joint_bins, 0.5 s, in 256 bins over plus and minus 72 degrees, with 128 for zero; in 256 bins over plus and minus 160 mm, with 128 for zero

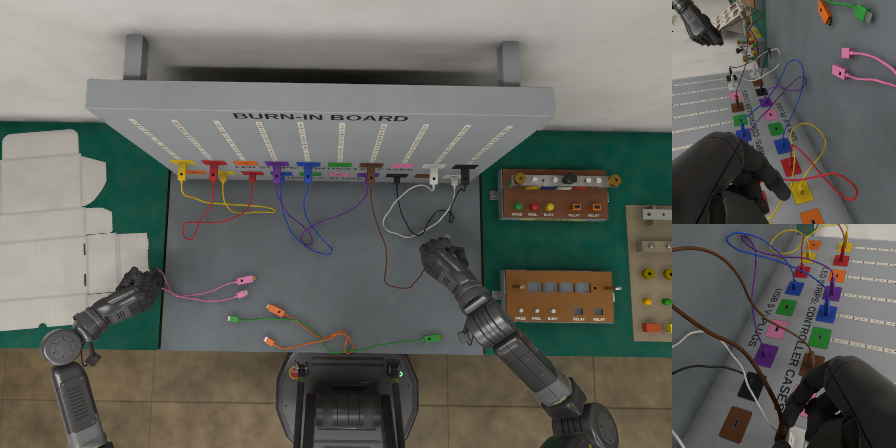R joints 20 46 -33 122 27 -51 -41, 487 -187 191, 77 -25 -60, 28 96 -4, 4, tips 17 33 107, 19 59 109, 7 45 63, -10 43 56, -22 42 51. L joints -15 51 27 90 108 -67 -135, 411 482 163, 81 0 -59, 0 100 -1, 17, tips 15 -24 124, 15 -69 125, 6 -43 74, -10 -40 66, -21 -39 60. Torso joints 383. Base. Camera 383 61 1275, 13 -1 -99, 1 -100 1

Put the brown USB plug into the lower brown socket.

149 133 107 101 178 153 80 0 127 127 128 128 129 129 128 128 128 128 128 128 128 128 128 128 128 128 128 128 128 128 44 128 128 128 128 128 128 128 128 128 128 128 128 128 128 128 128 128 128 128
